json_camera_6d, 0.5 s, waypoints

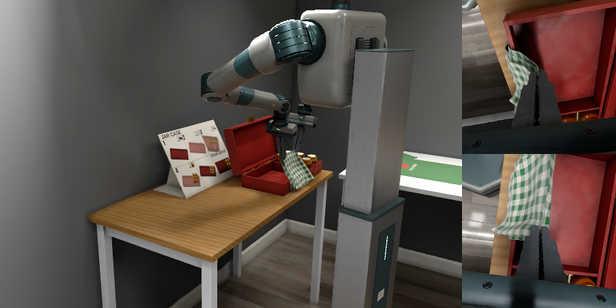R 309 -22 2120, -21 98 4, -84 -20 50, 2. L 232 11 2003, 10 85 52, -84 -21 50, 3. Base. Camera 700, 1 -96 -26
{"right": {"position": [0.309, -0.022, 2.120], "rotation": [-0.499, -0.074, -0.864, -0.840, -0.205, 0.503], "gripper": 0.002}, "left": {"position": [0.232, 0.011, 2.003], "rotation": [-0.536, 0.484, -0.692, -0.838, -0.208, 0.504], "gripper": 0.003}, "base": [0.000, 0.000, 0.000]}

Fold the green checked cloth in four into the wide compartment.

{"right": {"position": [0.245, 0.030, 2.178], "rotation": [-0.485, -0.068, -0.872, -0.837, -0.254, 0.485], "gripper": 0.000}, "left": {"position": [0.167, 0.062, 2.059], "rotation": [-0.550, 0.481, -0.683, -0.833, -0.256, 0.490], "gripper": 0.002}, "base": [0.000, -0.001, -0.001]}
